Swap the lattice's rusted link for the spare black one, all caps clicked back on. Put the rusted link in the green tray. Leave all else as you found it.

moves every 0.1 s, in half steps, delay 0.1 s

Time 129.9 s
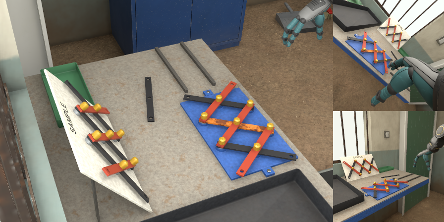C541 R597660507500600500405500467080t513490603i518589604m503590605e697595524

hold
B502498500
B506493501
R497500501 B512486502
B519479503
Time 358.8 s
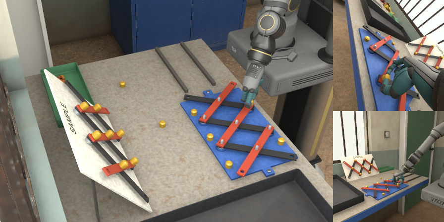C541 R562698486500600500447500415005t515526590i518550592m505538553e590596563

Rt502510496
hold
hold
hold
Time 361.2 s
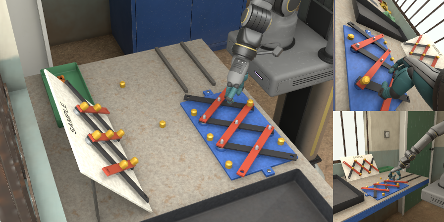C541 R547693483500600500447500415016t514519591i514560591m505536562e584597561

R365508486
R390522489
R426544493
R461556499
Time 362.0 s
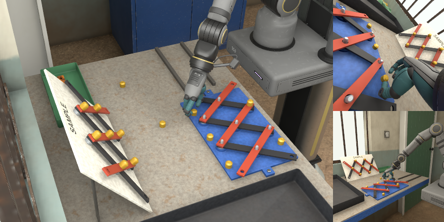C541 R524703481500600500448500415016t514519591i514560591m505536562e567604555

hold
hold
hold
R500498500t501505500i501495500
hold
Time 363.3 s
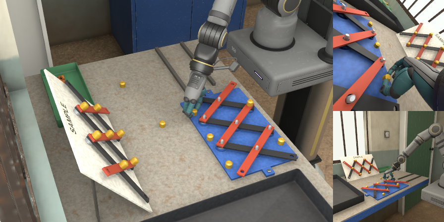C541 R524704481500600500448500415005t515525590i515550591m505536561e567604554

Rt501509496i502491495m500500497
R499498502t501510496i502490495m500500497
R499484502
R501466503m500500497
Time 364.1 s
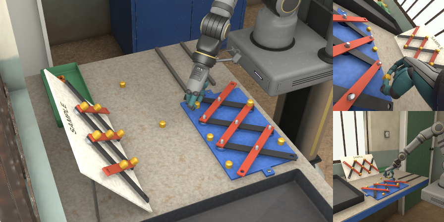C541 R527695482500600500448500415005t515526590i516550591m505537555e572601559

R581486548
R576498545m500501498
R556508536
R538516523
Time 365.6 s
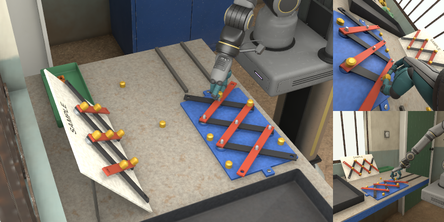C541 R542696491500600500447500415005t515526590i516550591m505538553e584597564

hold
hold
R500500500
R500502500
R500506500
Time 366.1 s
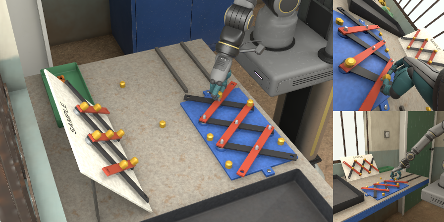C541 R542696491500600500447500415005t515526590i516550591m505538553e584597564

R499508502
R499512502500498500500
R499512502
hold
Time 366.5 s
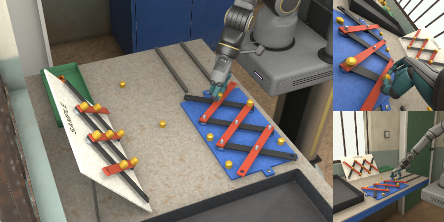C541 R542697491500600500447500415005t515526590i516550591m505538553e583597563

Rt502510496
hold
hold
hold
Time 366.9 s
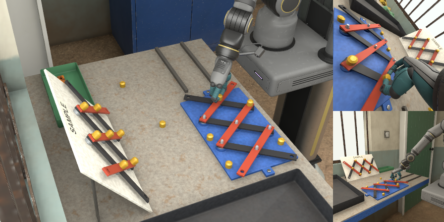C541 R542698491500600500447500415005t515526590i516550591m505538553e582597563

Rt501505498i501495498
Rt499500500i500499500
Rt500499500i500501500
Rt500498500i500502500
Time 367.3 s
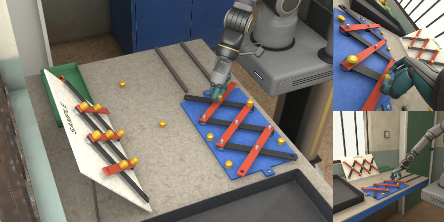C541 R542698491500600500447500415006t515525590i515551592m505538553e582597563

Rt500497499i500502499
Rt500497500i500502500
Rt499494500i499507500m500499504
Rt499497500m500500505
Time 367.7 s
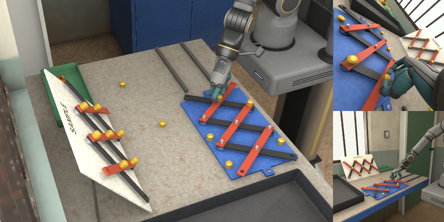C541 R542698491500600500447500415011t515522590i515553591m505538553e582597563

Rt499498500i499505500m500500505
Rm500500505
R498490499m500500504
R498472499m500500504
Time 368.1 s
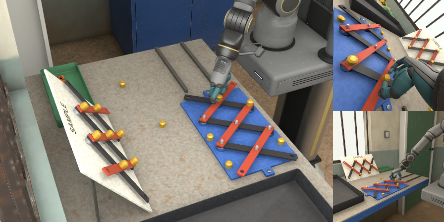C541 R542698491500600500447500415016t514519590i514559592m505537559e583597563

R482464505
R455466516
R420480528
R391490537
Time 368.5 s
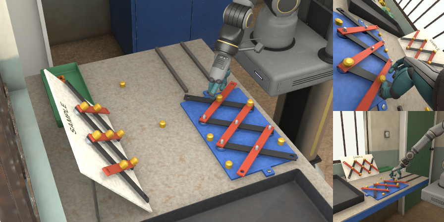C541 R539694492500600500447500415016t514519590i514560592m505537562e583597566

R372494541e414520536
R363498545
R360498546
R359500548
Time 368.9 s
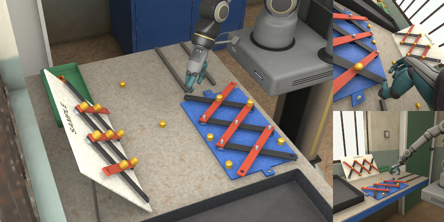C541 R520693497500600500448500415016t514519590i514560592m505537562e569600571

R359500548
R359502548
R359502548
R361502549
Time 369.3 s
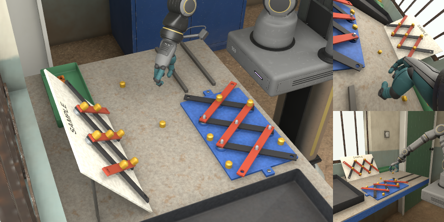C541 R499693504501600500448500415016t514519590i514560592m505537562e557607576

R365506546
R373516543
R397534535
R433556523
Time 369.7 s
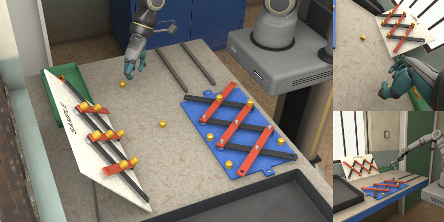C541 R479694511501600500448500415016t514519590i514560592m505537562e546617579

R467566513
R489562504
R497546501
R500528500
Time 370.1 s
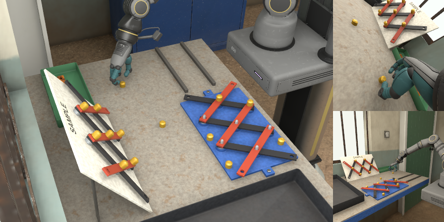C541 R473703513500600500447500415016t514519590i514560592m505537562e541623579

hold
hold
hold
hold
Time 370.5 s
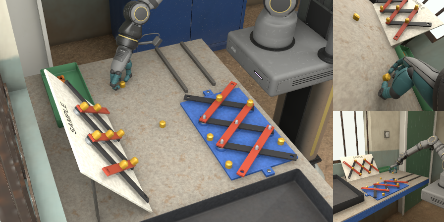C541 R473706513500600500447500415016t514519590i514560592m505537562e541624579

hold
hold
hold
R502498501
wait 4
Rt500505500i500495500
R502500501
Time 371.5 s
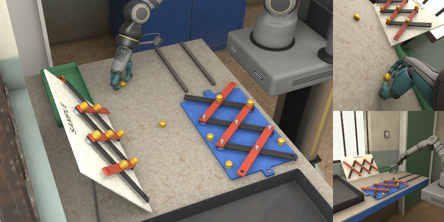C541 R473706513500600500447500415016t514519590i514559592m505537562e541624579

Ri500495500
Ri501495500
Ri501495500
Rt501502500i501495500
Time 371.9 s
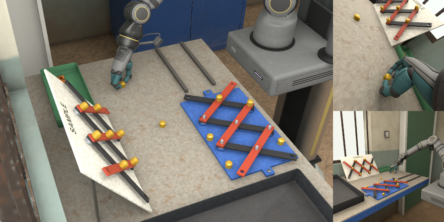C541 R474706513500600500447500415008t514524590i515553592m505537562e541623579

Rt500503500i500497500
Rt500502499i500497498
Rt500506497i501493496m500500497
Rt501509496i502490494
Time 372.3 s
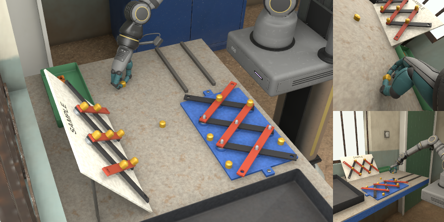C541 R474706513500600500447500415006t514525590i515551592m505537562e541623579

Ri502491495
R500496500t501510496i502489494m500500497
R500480500t501509497i502490496
R501460498t500505498i501493497m500500497
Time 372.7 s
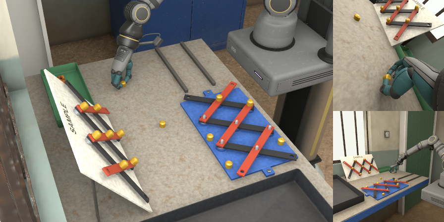C541 R474706513500600500447500415005t515526590i515550592m505537558e541623579

R511436492t500504499i501495498m500500497
R527424480i501495497
R559438460m500500498
R588462438m500500498
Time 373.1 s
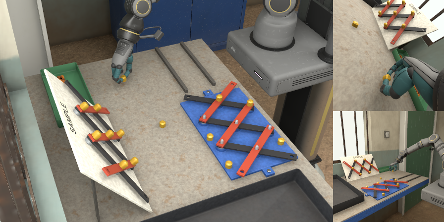C541 R476697512500600500447500415005t515525590i515550592m505537555e545618578

R609484421
R618494415t500505498i501494497m500501498
R624498413t500506497i501493496
R624498413t500508497i501492496
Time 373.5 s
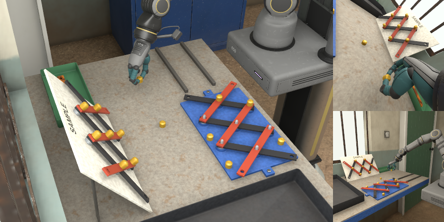C541 R491694500500600500447500415006t514525590i516550592m505538553e553610571

R625500411i501491495
R622500412t501509496i502490494
R621500414t501510496i502489494
R618498417t501509496i502490494
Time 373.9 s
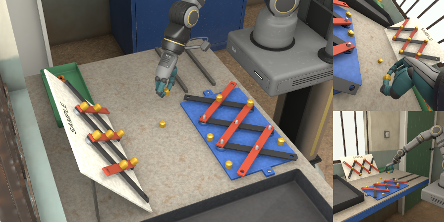C541 R510694487500600500447500415006t514526590i516550592m505538552e563605562

R607498425498502499500t501505498i500494497
R592498433t500504498i500495497
R570506451
R547514467
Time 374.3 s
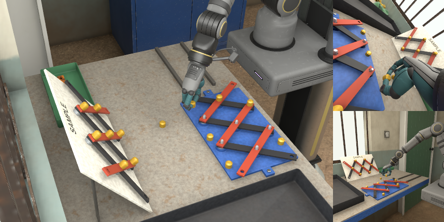C541 R526694475500600500447500415006t515526590i515550592m505538552e571603554

R526514483
hold
hold
hold
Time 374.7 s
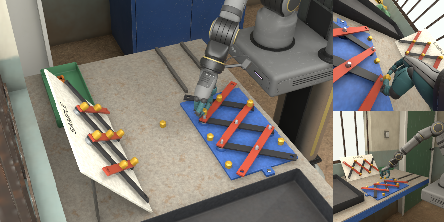C541 R530696472500600500447500415006t514526590i515550592m505538552e573603551

hold
hold
hold
R497500501
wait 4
R501500503
R501502503502498501500
R501504503
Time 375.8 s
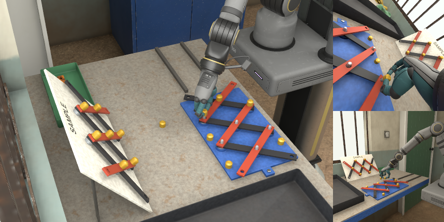C541 R530696472500600500447500415006t514526590i515550592m505538552e573603551

R501508503
R499510502500500500500
R499512502
hold
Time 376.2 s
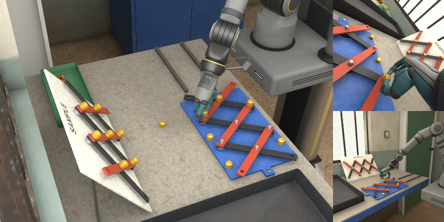C541 R530697472500600500447500415006t514526590i515550592m505538552e572603550

hold
R499502502
hold
hold
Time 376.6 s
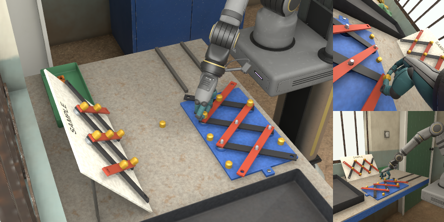C541 R530698472500600500447500415006t514526590i515550592m505538552e572603550

hold
Rt500503499
Rt500501500i500497499
Rt500499500i500501500
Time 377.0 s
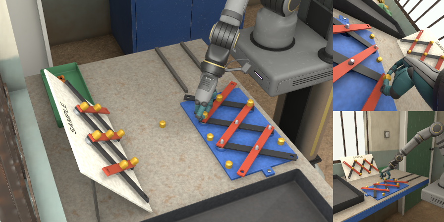C541 R530698472500600500447500415006t514525590i515550592m505538552e572603550

hold
Rt500498500i500502500
Rt500497500i500502500
Rt499496500i499504500
